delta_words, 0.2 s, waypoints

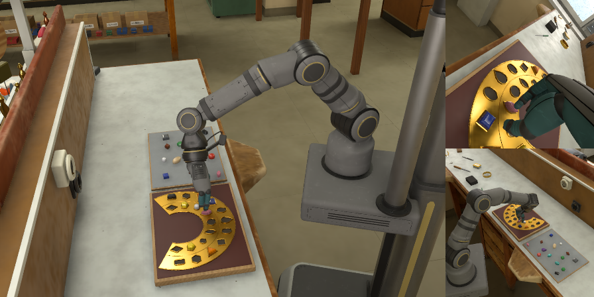R -67 767 858, -1 99 10, 14 10 -98, 12, tips 13 22 104, 13 56 105, 5 36 62. Base. Camera 808, -1 57 82, 100 3 0

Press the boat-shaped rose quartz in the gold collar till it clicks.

R right 1 down 9 tipaway 0 open 1i500500500m500500500 B500500500
